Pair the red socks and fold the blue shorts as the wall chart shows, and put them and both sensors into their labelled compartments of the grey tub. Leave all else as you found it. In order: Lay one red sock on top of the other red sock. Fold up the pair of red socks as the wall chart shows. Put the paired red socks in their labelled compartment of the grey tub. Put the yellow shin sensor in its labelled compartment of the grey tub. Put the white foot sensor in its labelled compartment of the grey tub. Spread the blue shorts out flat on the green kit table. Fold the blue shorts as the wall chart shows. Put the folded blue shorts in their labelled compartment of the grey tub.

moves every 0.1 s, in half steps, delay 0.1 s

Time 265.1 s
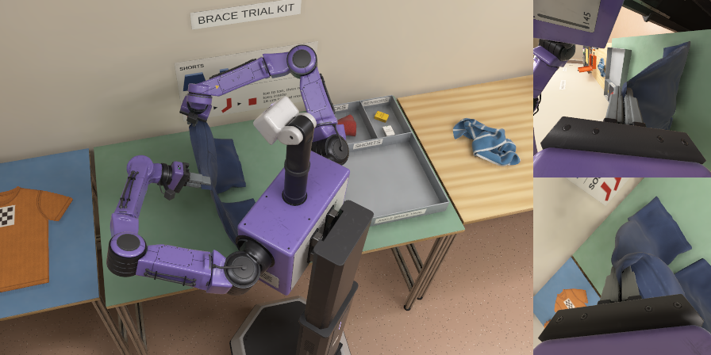C554 R441866578477593530593530479008e534793575 L461859507587547514454588493007e417814417

Re507520496 Le503518493
R500496500e507524493 L502496499e504522495
Re507528493 Le504524495
Re508530490 Le506528494
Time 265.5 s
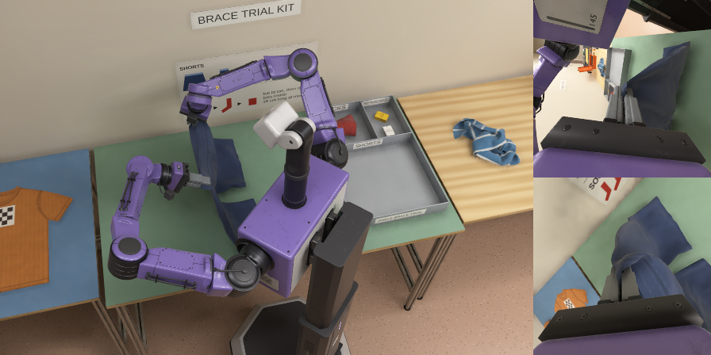C554 R441866578477593530593530479008e535796574 L461859506587547514454588492007e417817417

Re508534490 Le506530494
Re507536489 Le507534496
Re507538489 Le507536496
Re506538487 Le507534496
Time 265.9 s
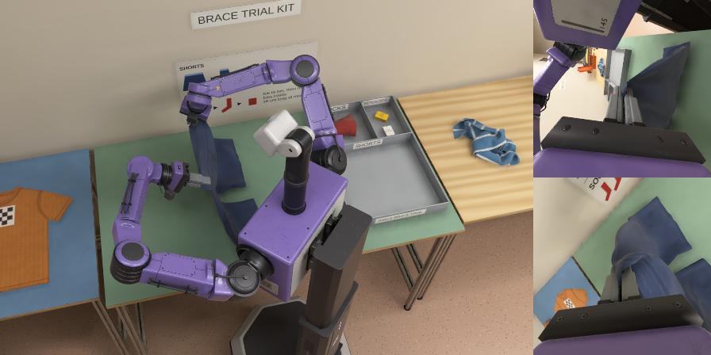C554 R441866578477593530593530479008e536802572 L461859506587547514454588492007e418822416

Re506538487 Le508534497
Re506538487 Le508536497
Re505538485 Le508536497
Re503540486 Le507538500
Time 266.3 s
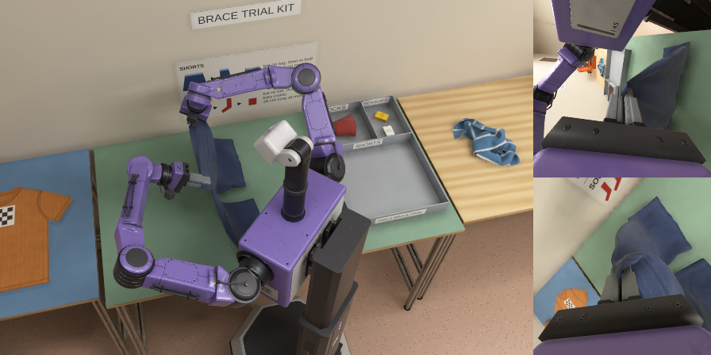C554 R441866578477593530593530479008e537808570 L461859506587547514454588492007e419827415

Re502540485 L500500500e507536500
Re500538486 Le507536500
R500500500e502534487 Le507534500
R500500500e502530487 Le507530500
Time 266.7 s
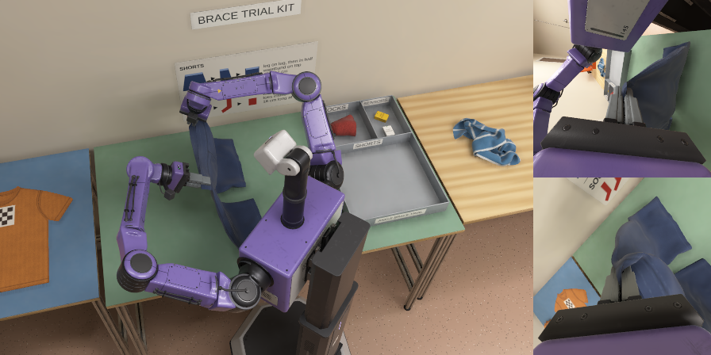C554 R441866578477593530593529479008e538814568 L461859506587547514454588492007e421833415

Re501526490 Le506526501
Re499522491 Le506520501
hold
Re500512496 L502502499e503512501
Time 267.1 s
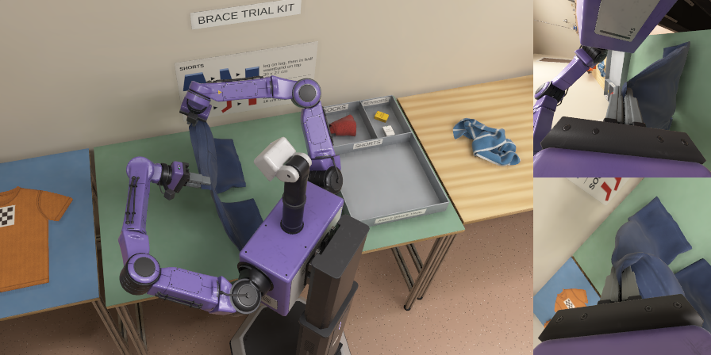C554 R441866578477593530593529479008e538819566 L461859506587547514454588493007e422838416

R500500500
hold
L500500500
hold
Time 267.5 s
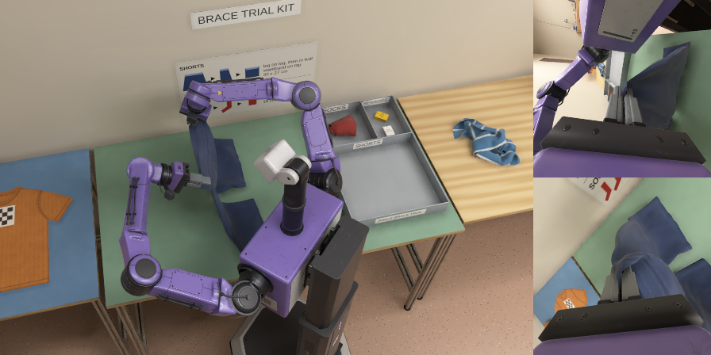C554 R441866578477593530593530479008e537821566 L461859506587547514454588493007e422839416

hold
R491510496499502503500 L490510495499498503500
R479522492496504505500 L477522493499496506500
R465536489495506508500 L462536488498494508500
R456544485492508510500 L453546485499494510500
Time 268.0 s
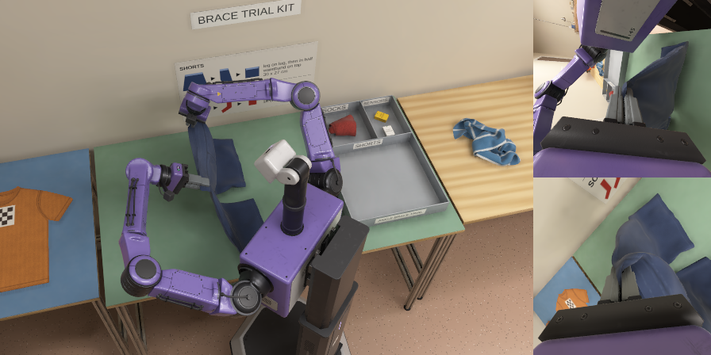C554 R440868577476593529592531478008e537821566 L459861506586548514452588492007e422839415

R447554483493508511500 L443556481497492511500
R443560481491510512500 L440562479498492513500
R438564480491510515500 L434568477497492514500
R435566479491512515500 L431570477497492514500
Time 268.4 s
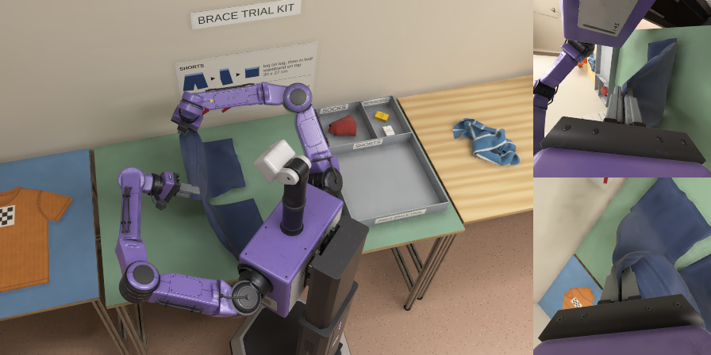C554 R431876575472592527589535472008e531825567 L450870503583554518448584489007e421841411

R432570478489512516500 L428574479495492515500
R431572480489514516500 L428574479497490514500
R432572478488514515500 L430576478498492515500e492524484
R435570479490514514500 L431574477498492515500e492526484
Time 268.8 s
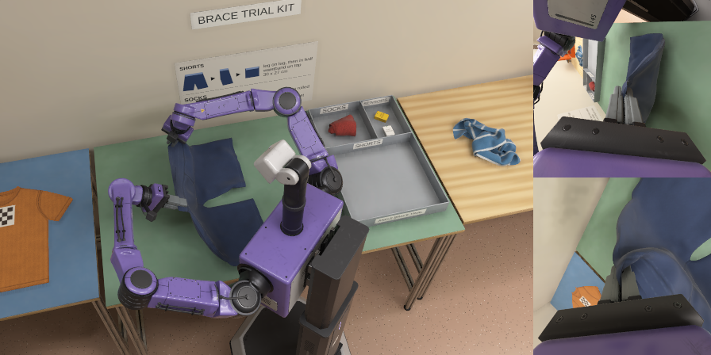C554 R420888571466591523584540463008e523831568 L438882500577560520442580485007e420844408

R438566480491512512500 L435572479497494514500e493526488
R442564482491512512500 L439568481496494512500
R447562483490512511500 L444566483496496512500
R449560487490514511500 L447564483496496512500
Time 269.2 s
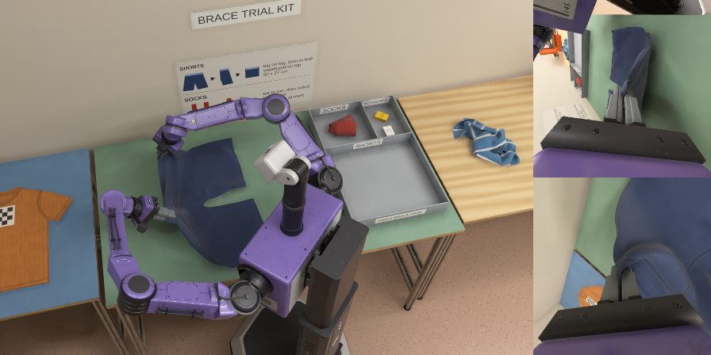C554 R410899568462590521578543455008e514837567 L428893496572566522437575481007e419848406

R451560486489514509500 L447566483496496512500
R451560486491514508500 L447568483496496512500
R450562484491514508500 L447570483497496511500
R450564484491514508500 L448572485497498511500
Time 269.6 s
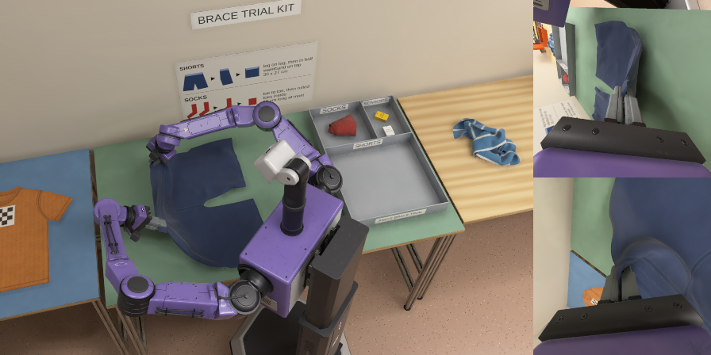C554 R402909566460590519572544446008e507844565 L419904494567571522433571478007e418851407

R451566486489516509500 L448570485496498509500
R451564486489516509500 L450570484495498510500e492530510
R452564487489516509500 L450570484495496510500
R452560487491514508500 L451568486497496511500
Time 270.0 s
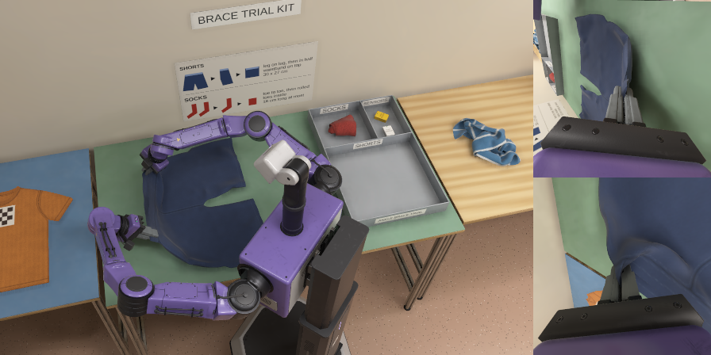C554 R394919563457589517565543438008e500853561 L411916491563574521430567476007e417855408

R455558488491514508500 L454566486497498511500
R459556488491514508500 L457562487498498508500
R462552488491514508500 L462558488498498508500
R466548491493512507500 L463554490498498508500
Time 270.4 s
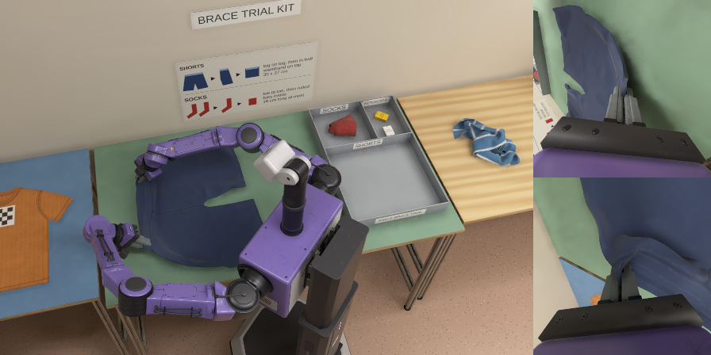C554 R386929561455588516558542430008e494862556 L403927489559578521427563474007e415860410

R469542491494510506500 L469548491498498508500
R471538492496510505500 L471542492497498507500
R477530493496508505500 L477534493
R483524496498506504500 L482526494498500504500
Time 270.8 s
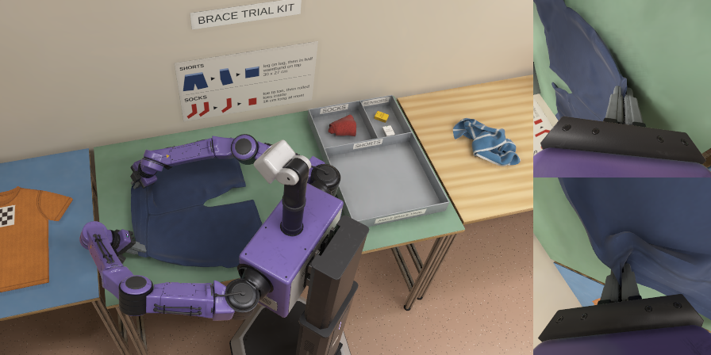C554 R381936560453587515552541425008e490870550 L398934488556580521425560472007e415863412

R492514498498504504500 L491518496
R496508498 L494508499499500503500
hold
hold
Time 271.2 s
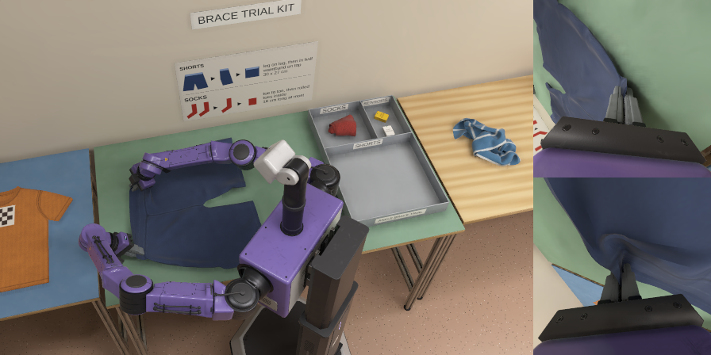C554 R380938559452586515550541424008e488873547 L396937487555581520424559472007e415865414

hold
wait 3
R500500500500500500503 L500498500500500500503
hold
R498500501500500500519 L500498500500500500512
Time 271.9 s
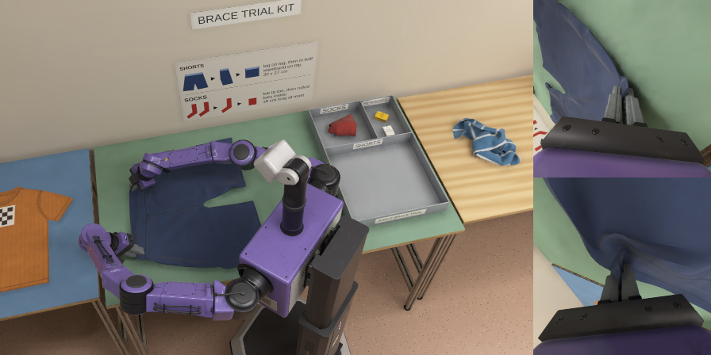C554 R380938560452586515550541424011e488873547 L396937487555581520424559472009e415865414

R500498500
R500496500500500500509 L502498499500500500507
R500494500
R500492500 L500496500
